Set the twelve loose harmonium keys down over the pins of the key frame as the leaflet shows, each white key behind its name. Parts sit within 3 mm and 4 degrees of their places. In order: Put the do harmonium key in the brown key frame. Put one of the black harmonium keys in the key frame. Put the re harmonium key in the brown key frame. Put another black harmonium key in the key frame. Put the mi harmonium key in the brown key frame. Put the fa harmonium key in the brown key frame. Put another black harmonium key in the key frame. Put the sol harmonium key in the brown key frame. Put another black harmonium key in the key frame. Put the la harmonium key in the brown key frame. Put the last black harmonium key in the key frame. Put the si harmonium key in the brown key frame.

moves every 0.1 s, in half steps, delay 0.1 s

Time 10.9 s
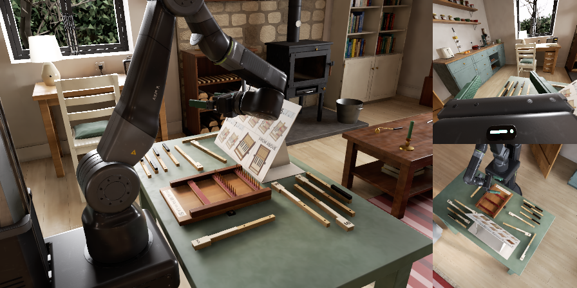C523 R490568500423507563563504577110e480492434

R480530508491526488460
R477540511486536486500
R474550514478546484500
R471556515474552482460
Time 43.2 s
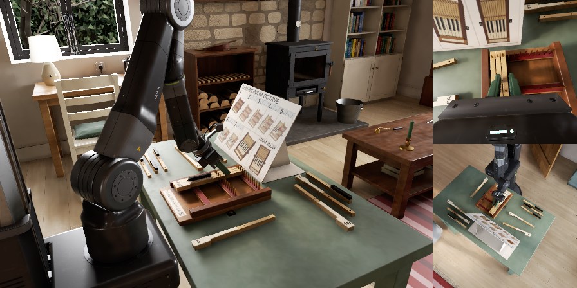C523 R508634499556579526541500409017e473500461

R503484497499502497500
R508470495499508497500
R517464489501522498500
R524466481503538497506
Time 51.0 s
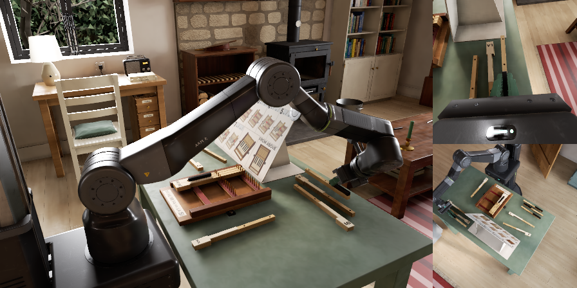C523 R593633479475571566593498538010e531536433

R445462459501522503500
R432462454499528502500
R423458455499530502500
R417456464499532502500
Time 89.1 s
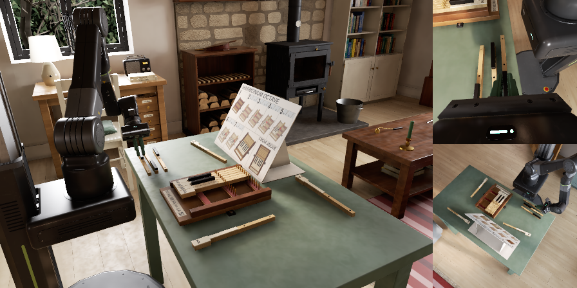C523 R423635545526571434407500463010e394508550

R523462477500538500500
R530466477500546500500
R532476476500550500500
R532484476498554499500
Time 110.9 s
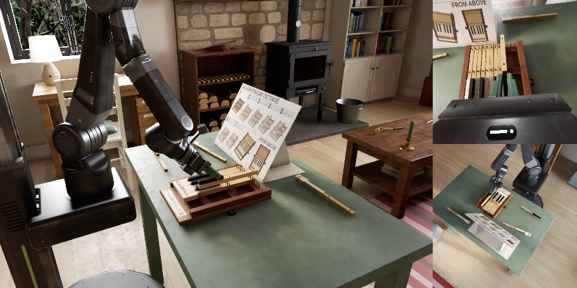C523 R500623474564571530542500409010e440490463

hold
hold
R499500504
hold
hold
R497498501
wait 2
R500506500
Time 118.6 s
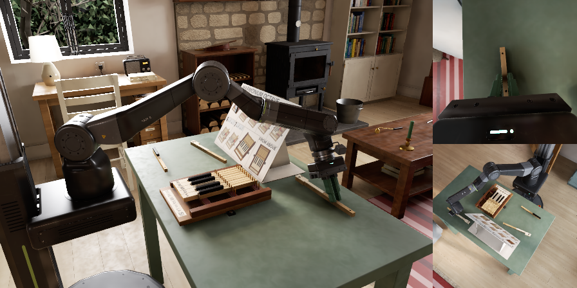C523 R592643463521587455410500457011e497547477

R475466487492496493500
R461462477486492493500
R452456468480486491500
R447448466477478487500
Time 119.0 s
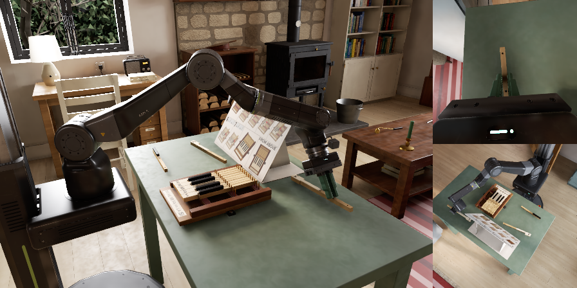C523 R586636459529581449412502453011e490533477

R443436486475466487500
R443424511472458488500
R451404512474460484500
R460394498478464484500
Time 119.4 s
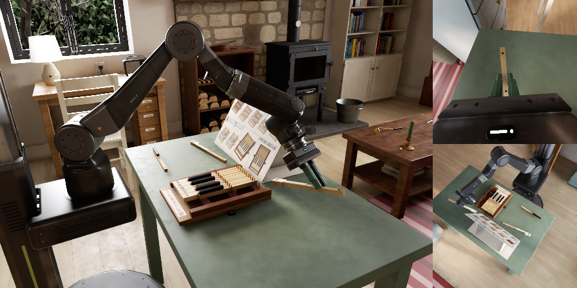C523 R574621457552567446428499430011e474513479

R452422485480462491500
R437462479479458499500
R422496468480456508500
R411518463486456514500
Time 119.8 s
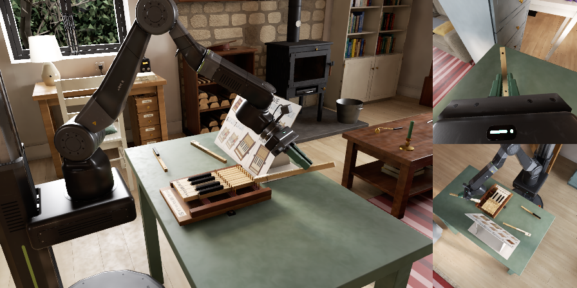C523 R562607454571556456453490412011e459500476

R399528491500458517500
R390530526511462517500
R384528532519466518500
R386524527525470518500
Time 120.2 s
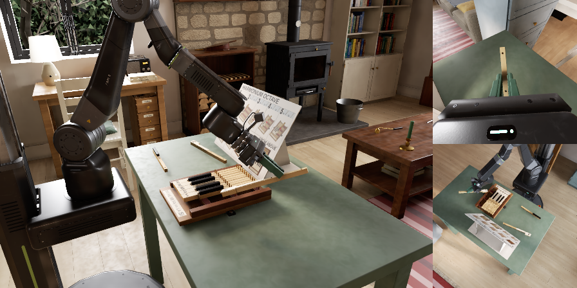C523 R539613454573565481484488402011e447493472

R398514546524466515500
R419508575519458513500
R450512586509454516500
R477520581499452519500
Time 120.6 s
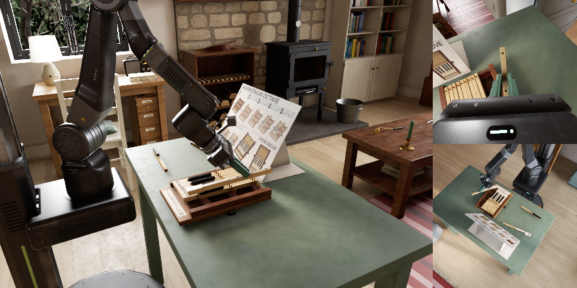C523 R519616465566574512513503401011e438489472

R495530562492458523500
R501534539486468520500
R503532522488482515500
R502528511490492511500
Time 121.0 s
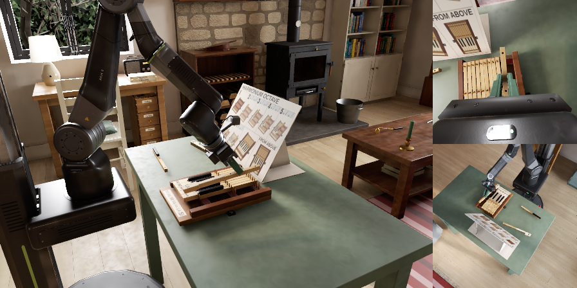C523 R517623477548584523540502409011e445492477

R500516506
R499504502
hold
hold
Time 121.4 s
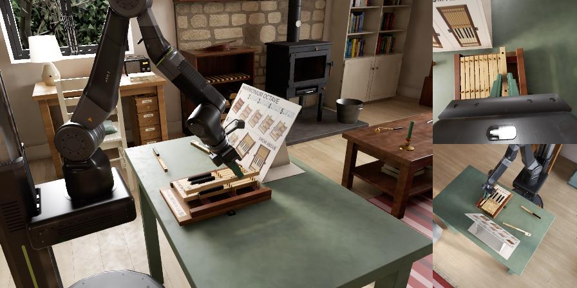C523 R518626478545587521542500409011e447493478

R498506499
R496514499
R496516499
R496514499
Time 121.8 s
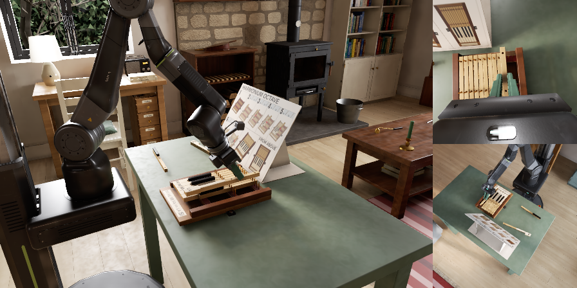C523 R517628478545587521542500409011e449494478

R498512499
R499512502
R497514501
R498516499
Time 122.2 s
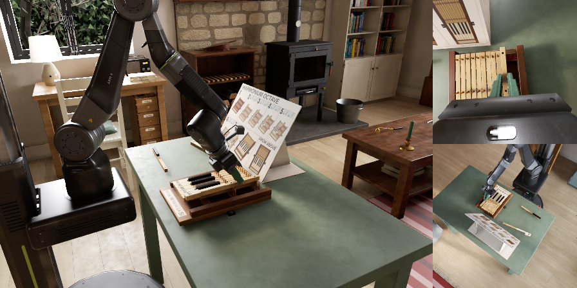C523 R517631478545587521542500409011e452496477

R498514499
R497510501
R497504501
hold
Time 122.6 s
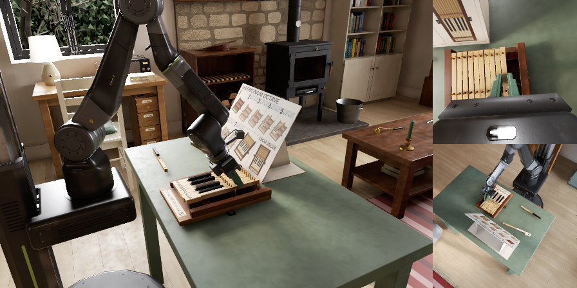C523 R517634478545587521542500409011e455497477

hold
R497500501500500500510
R497500501500500500506
R498498499
hold
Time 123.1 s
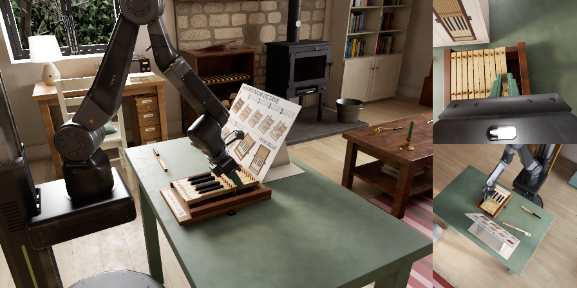C523 R517634478545587521542500409018e455497477

hold
hold
R497490503
R493474508501502498500
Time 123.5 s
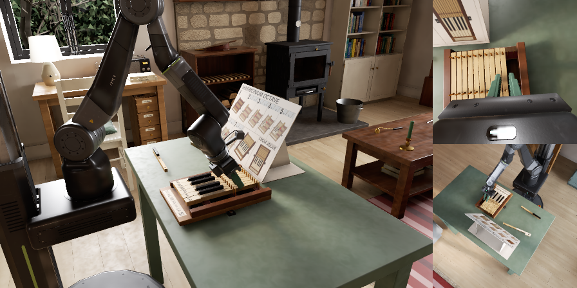C523 R517634478545587521542500409017e454497477

R480462520506510496500
R463456538510524491500
R446460555510534489513
R428468570510538491500
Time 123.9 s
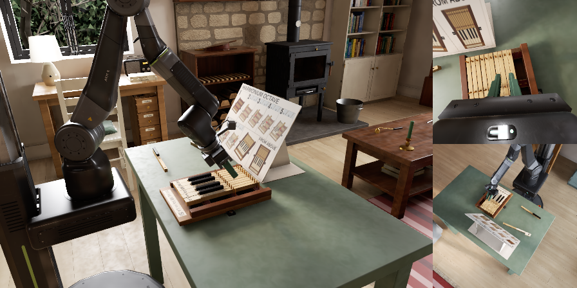C523 R510625486553583518527504404017e441490482

R418480579510536491500
R416488580507532488500
R416496578507534488500
R417500581510540489500
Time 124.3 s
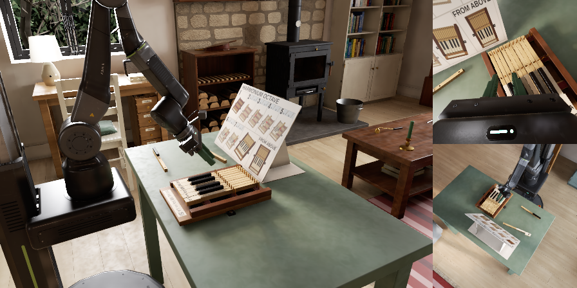C523 R491622503564577506500508400030e429486494

R418504579512548491500
R416506578508554495500
R414506577507560498500
R413506577504564506500
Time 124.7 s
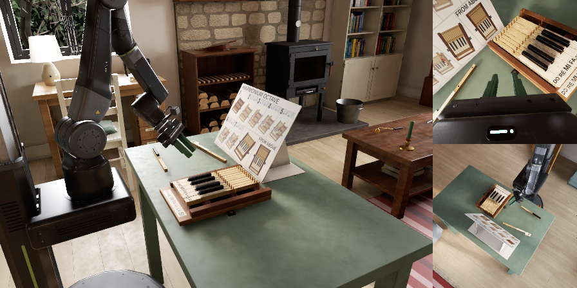C523 R472623520566573484460515410030e422488509

R413508575500564513500
R411512576496564516500
R416516574495560519500
R424518568495554519500
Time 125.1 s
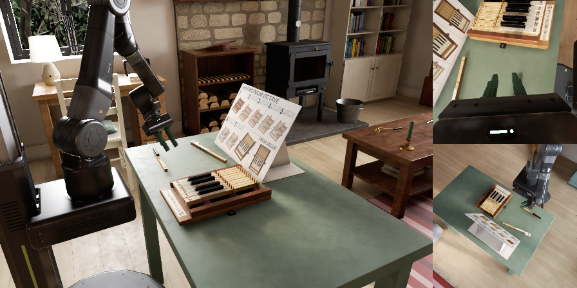C523 R452625536543578454422507438030e421494524

R440522555497546514500
R458528538497534508500
R480524520499522504500
R495512509501510503500
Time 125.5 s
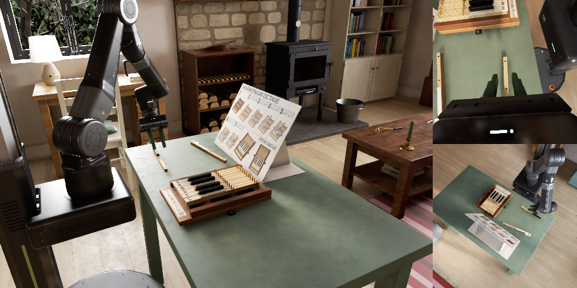C523 R442630545524578443408500461030e423501535

hold
hold
hold
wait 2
R503500497
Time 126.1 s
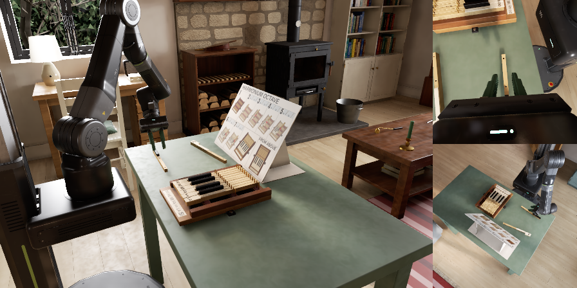C523 R442630545523579443407500462030e424501536

hold
R501500496
hold
hold
R500520494
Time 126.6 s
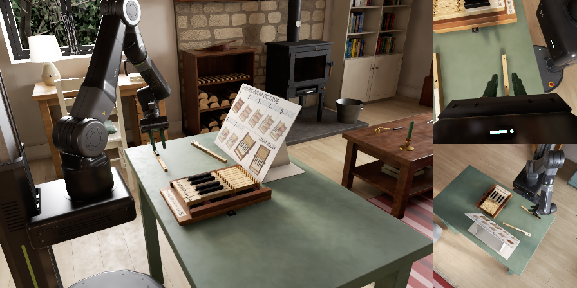C523 R442631545523579443407500462030e424501535

R502540490
R504544489
R504538489
R503528491
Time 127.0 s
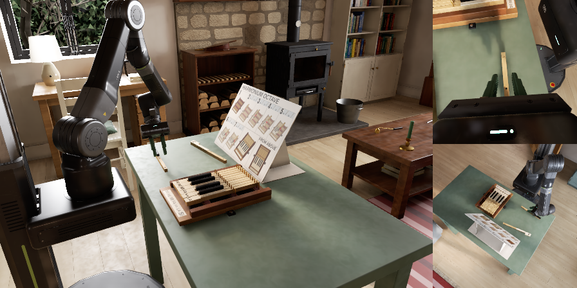C523 R443639543523579443407500462030e428506541

R502518494
R499508496
hold
hold
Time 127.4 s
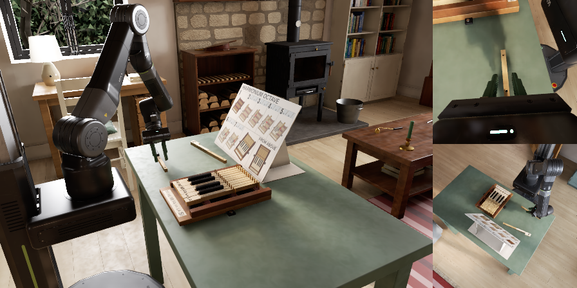C523 R443642542523579443407500462030e429508543

R501498498500498500470
R501500498
hold
hold
